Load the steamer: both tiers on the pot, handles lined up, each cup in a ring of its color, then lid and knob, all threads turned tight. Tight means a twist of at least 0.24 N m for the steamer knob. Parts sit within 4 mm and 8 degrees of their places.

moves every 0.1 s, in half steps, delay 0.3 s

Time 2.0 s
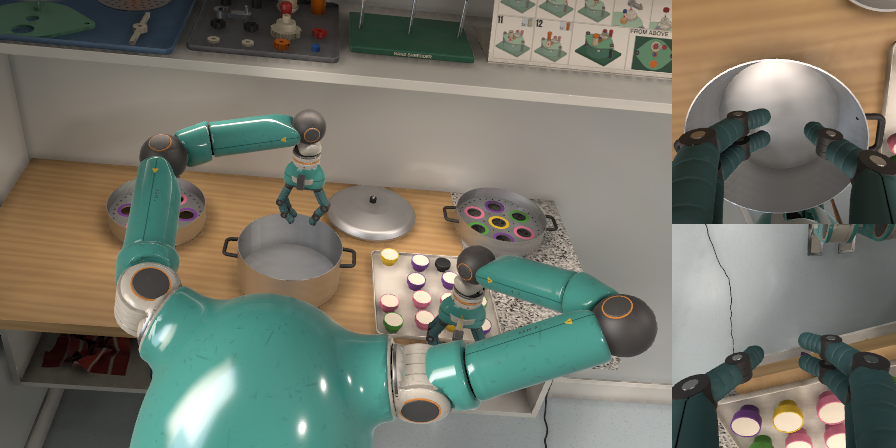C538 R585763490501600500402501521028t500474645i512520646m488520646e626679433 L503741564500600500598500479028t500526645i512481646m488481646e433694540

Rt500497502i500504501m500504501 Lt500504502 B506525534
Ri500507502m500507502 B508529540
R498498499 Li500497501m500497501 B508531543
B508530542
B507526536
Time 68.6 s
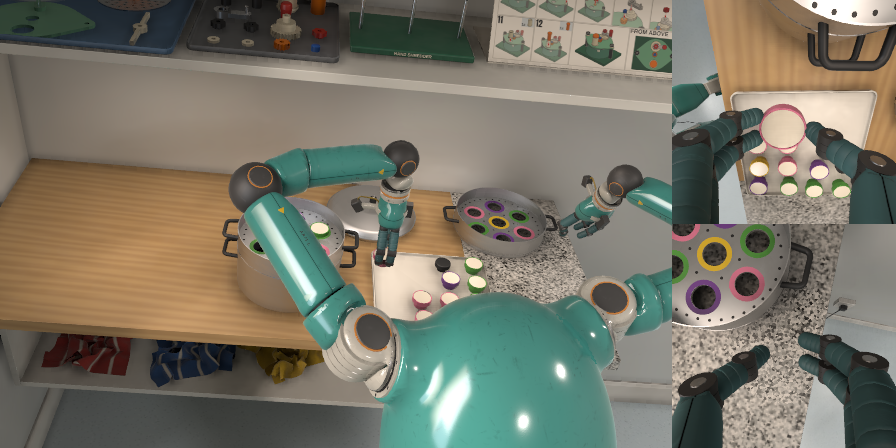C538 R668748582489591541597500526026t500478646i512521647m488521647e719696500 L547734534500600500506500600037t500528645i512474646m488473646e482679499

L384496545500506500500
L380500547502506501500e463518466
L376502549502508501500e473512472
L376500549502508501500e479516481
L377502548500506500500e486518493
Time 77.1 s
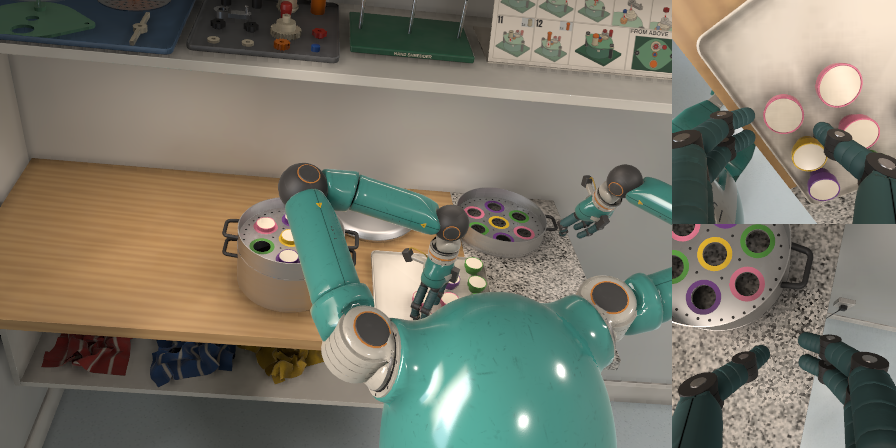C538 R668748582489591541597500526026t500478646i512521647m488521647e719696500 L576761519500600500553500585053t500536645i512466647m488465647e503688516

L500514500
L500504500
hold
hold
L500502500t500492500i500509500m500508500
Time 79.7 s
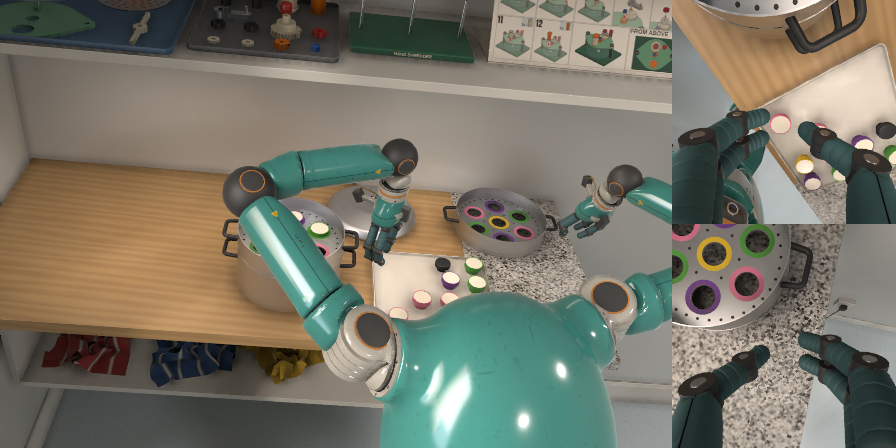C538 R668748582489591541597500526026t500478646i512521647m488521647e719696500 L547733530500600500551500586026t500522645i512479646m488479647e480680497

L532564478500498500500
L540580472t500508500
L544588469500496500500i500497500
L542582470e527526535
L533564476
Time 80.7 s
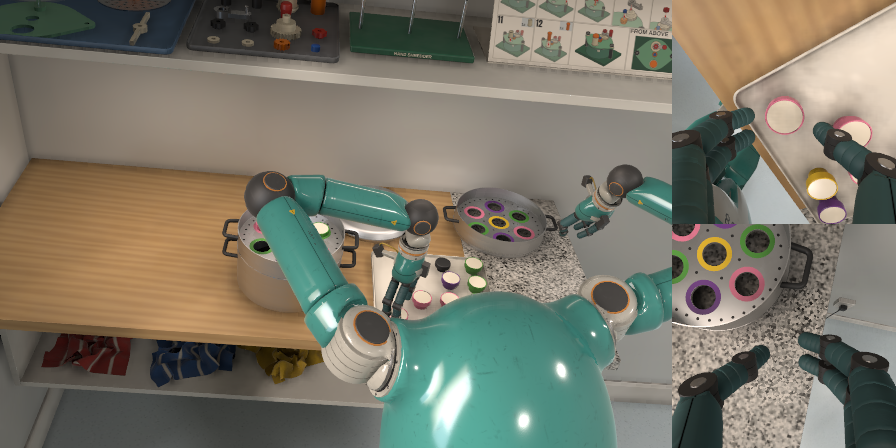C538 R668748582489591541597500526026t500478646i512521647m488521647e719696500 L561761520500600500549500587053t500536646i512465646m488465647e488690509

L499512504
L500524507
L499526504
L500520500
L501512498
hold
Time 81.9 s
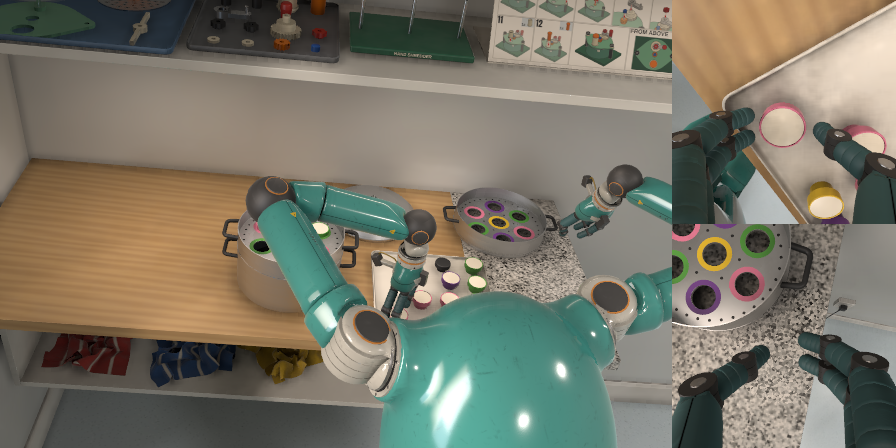C538 R668748582489591541597500526026t500478646i512521647m488521647e719696500 L561767521500600500549500587053t500536646i512466646m488465647e489694511

Lt500495498i500503499m500504498
Lt500494498
Lt500492498i500505499m500506499
L497496501
L487476506
L473450511
L460422517
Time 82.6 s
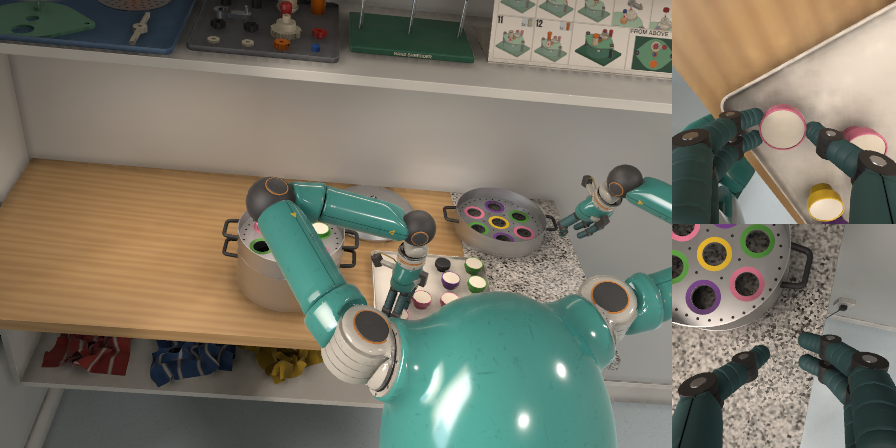C538 R668748582489591541597500526026t500478646i512521647m488521647e719696500 L561768521500600500549500587037t500528645i512473646m488473646e489694511

L450400522e461450447
L445392526
L443392524500500500500
L446404524
L448424523
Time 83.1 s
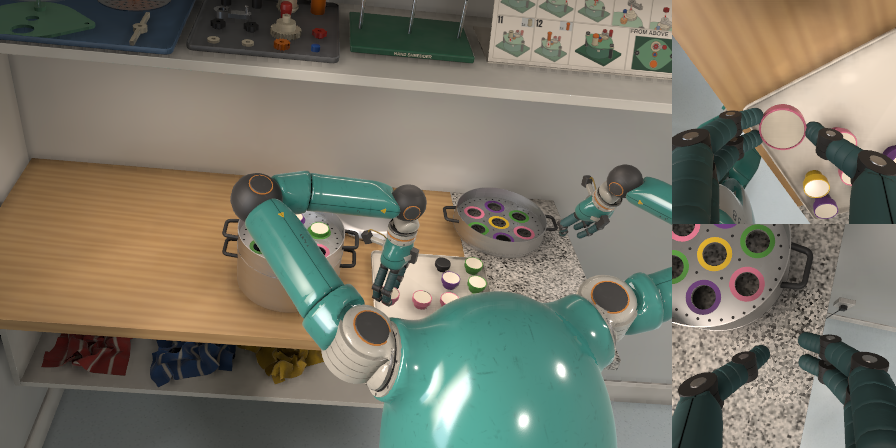C538 R668748582489591541597500526026t500478646i512521647m488521647e719696500 L552752524500600500549500587037t500528645i512473647m488473647e481686502

L441452528
L428478532
L408494540
L396502544500502500500e468514465
L410514538
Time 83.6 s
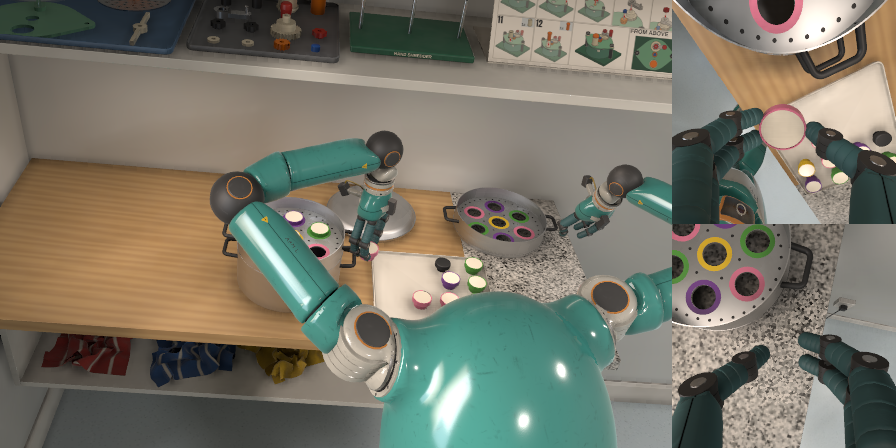C538 R668748582489591541597500526026t500478646i512521647m488521647e719696500 L537729531500600500549500587037t500528645i512473647m488473647e474681492

L436526527
L467538514
L489540505
L499526502
hold
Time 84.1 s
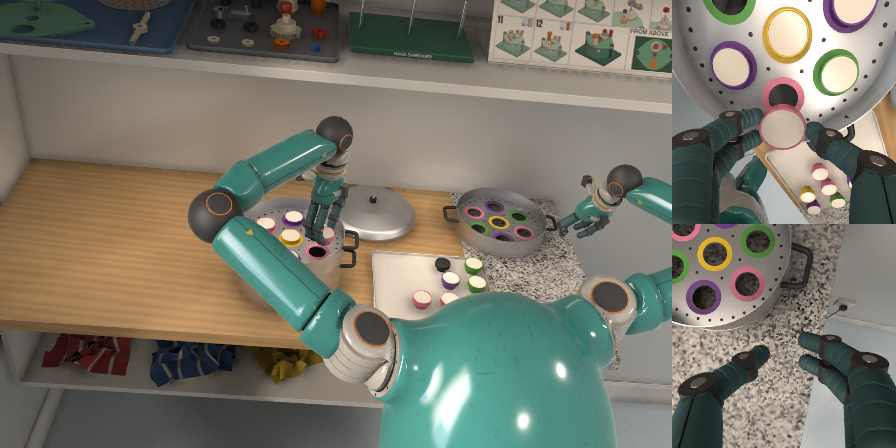C538 R668748582489591541597500526026t500478646i512521647m488521647e719696500 L515731540501600500550500586037t500528645i512473647m488473647e467685484

hold
hold
L502510501
L502520501
L500526500
L500522500
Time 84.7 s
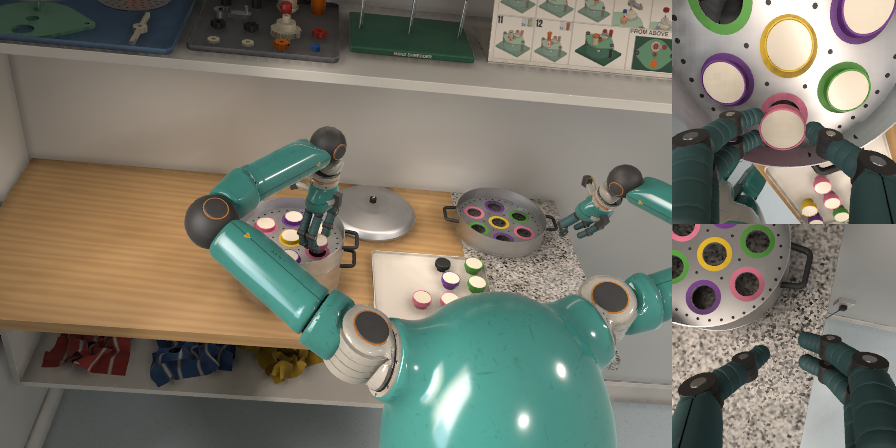C538 R668748582489591541597500526026t500478646i512521647m488521647e719696500 L513737541500600500550500587037t500528645i512473647m488473647e466688484

L501514498
hold
hold
hold
L499498502t500497499i500503499m500503499
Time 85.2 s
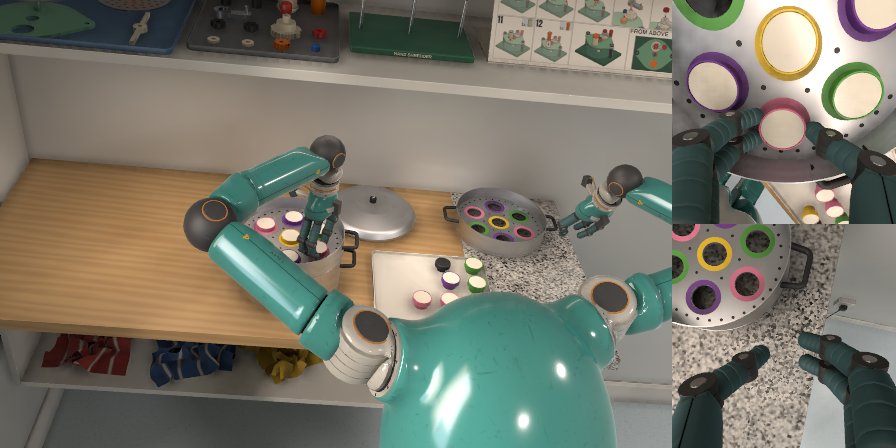C538 R668748582489591541597500526026t500478646i512521647m488521647e719696500 L513742541500600500550500586037t500528645i512473647m488473647e465690484

Lt500499500i500501500m500501500
L500498500t500501500i500498500m500498500
L500498500t500503500i500497500m500497500
L500494500t500504500i500496500m500496500
L500488500t500507500i500494500m500493500
L503472499t500505500
L510460499i500496500m500496500
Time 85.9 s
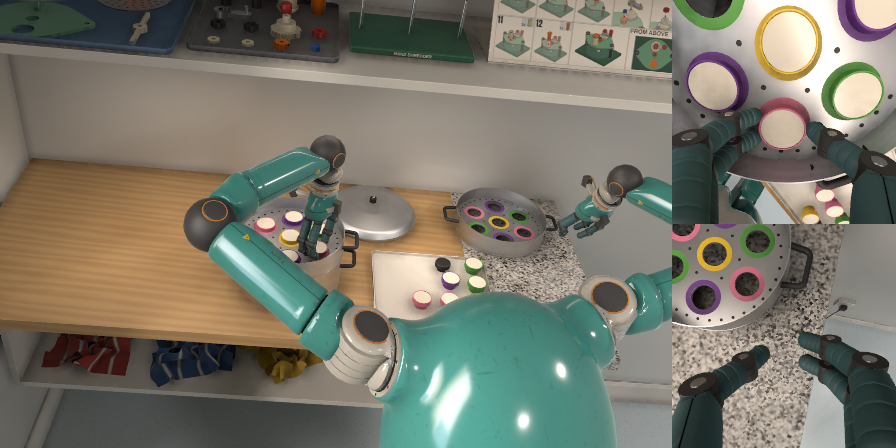C538 R668748582489591541597500526026t500478646i512521647m488521647e719696500 L513742541500600500550500587041t500530646i512472647m488471647e465689484

L537460498500492500500
L567472497500482500500e532474531
L599486496500472500500e549472549
L620496496499464502500e563472561
L630510496500460500500
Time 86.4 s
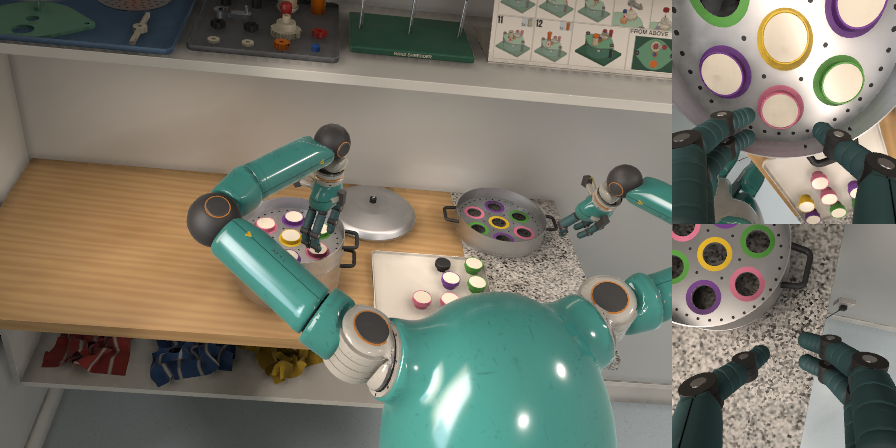C538 R668748582489591541597500526026t500478646i512521647m488521647e719696500 L517734541501600500548500588053t500535645i512466647m488465647e467687486

L631524494500458500500
L625536492500458500500
L624548494501458498500
L619556495501460498500
L619556495501460498500e599504549
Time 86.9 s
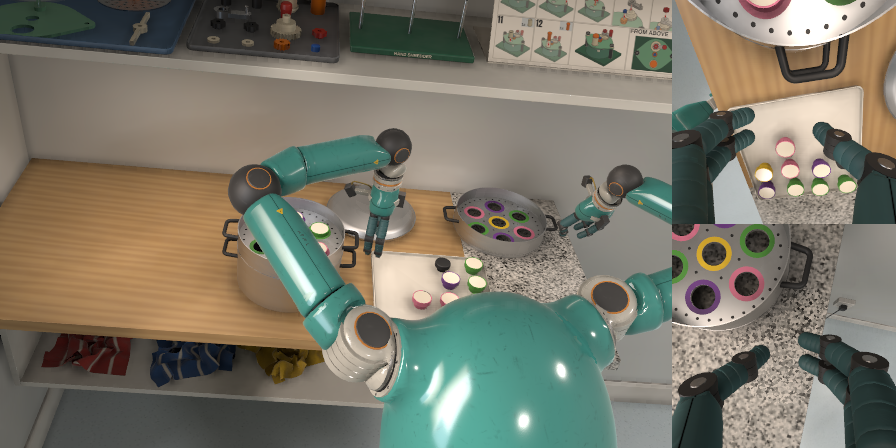C538 R668748582489591541597500526026t500478646i512521647m488521647e719696500 L548735540500600500518500598053t500536645i512465647m488465647e484680501

L620556496501458498500e607504542
L618556497501458498500e608512536
L614556494500460500500e610520530
L606550496500464500500e604522521
L586540497501472498500e586518512
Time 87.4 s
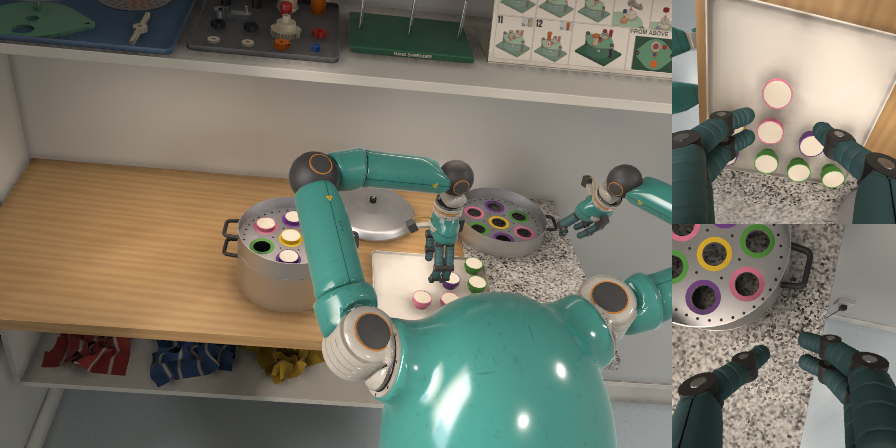C538 R668748582490591541597500526026t500478646i512521647m488521647e719696500 L581749538500600500480500598053t500536645i512465647m488465647e511681516

L557528497501480498500
L530514498
L510504499501496498500
hold
hold
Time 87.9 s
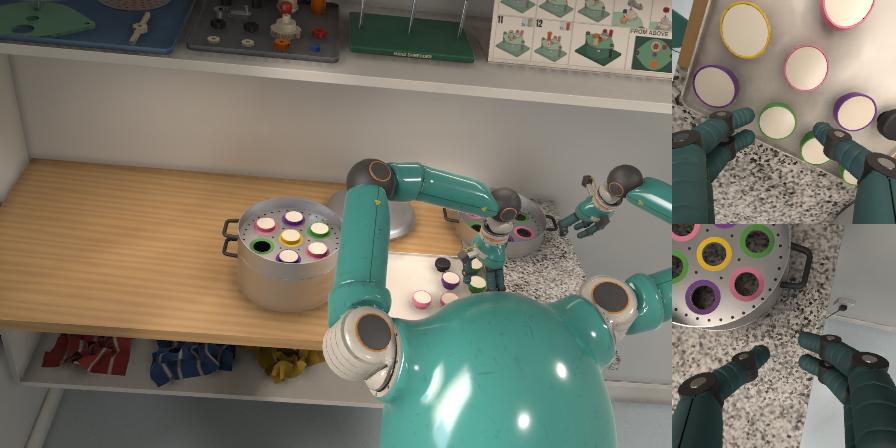C538 R668748582489591541597500526026t500478646i512521647m488521647e719696500 L606761537499600500452500588053t500536645i512465647m488465647e535686521

L498510499
L497520498
L498524499
L500522500
L500512500
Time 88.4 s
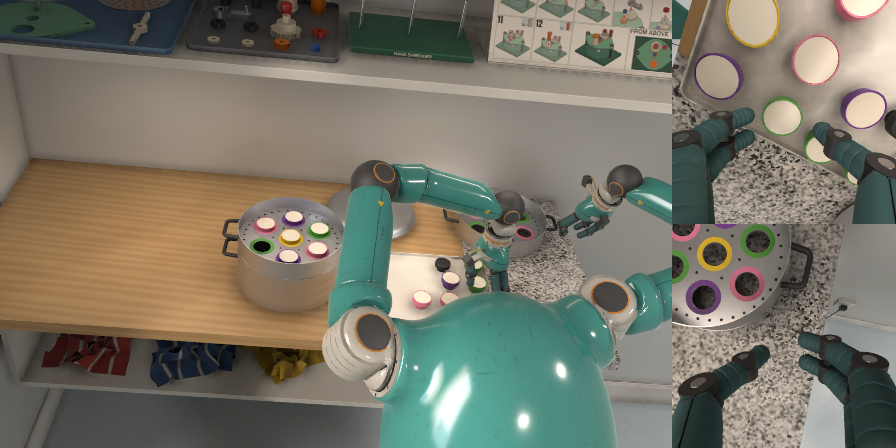C538 R668748582489591541597500526026t500478646i512521647m488521647e719696500 L607762537500600500451500587053t500536645i512465647m488465647e536686521

hold
L500500500
hold
Lt500496500i500504500m500505500
L500502500t500488500i500512500m500512500
L500504500t500488500i500512500m500513500
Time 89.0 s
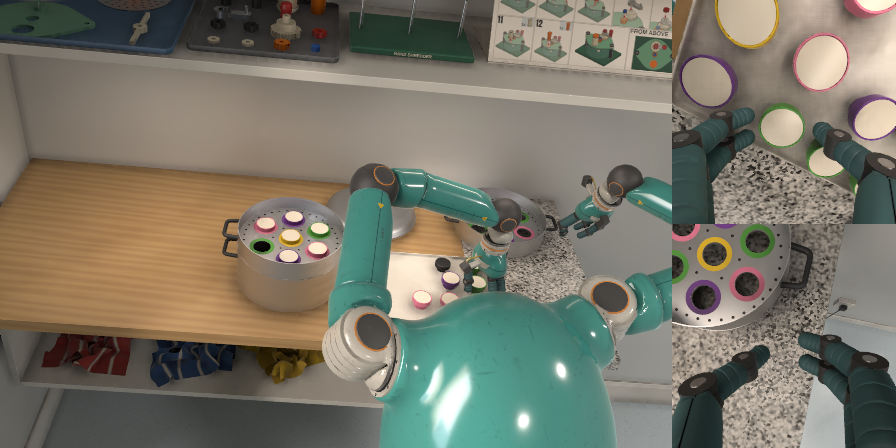C538 R668748582489591541597500526026t500478646i512521647m488521647e719696500 L607767537500600500451500587053t500536645i512465647m488465647e537689522

L500504500t500497499i500502499m500503499
Lt500496499i500503499m500503499
Lt500494498i500504499m500504498
Lt500493498i500505499m500505499
Lm500505499
L500496500
L498476499t500494499
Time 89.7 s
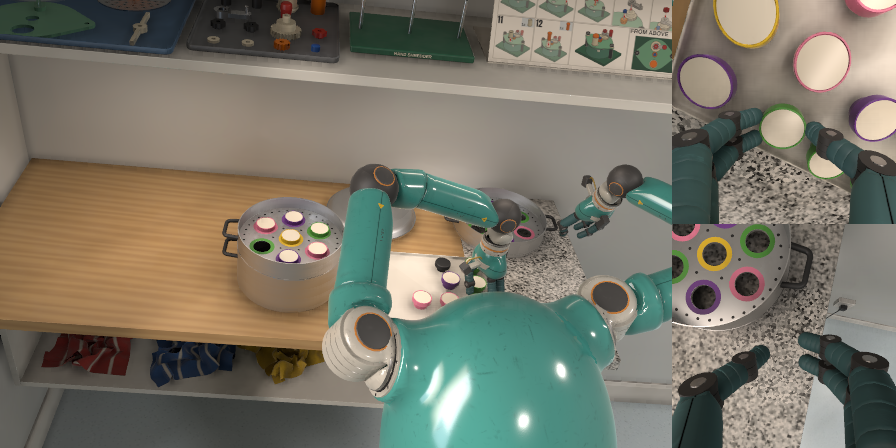C538 R668748582489591541597500526026t500478646i512521647m488521647e719696500 L607767537500600500451500587037t500527645i512473646m488473646e537689522

L490452501
L463438502
L431436502500502500500
L404438503
L389440505
L381440505499502502500
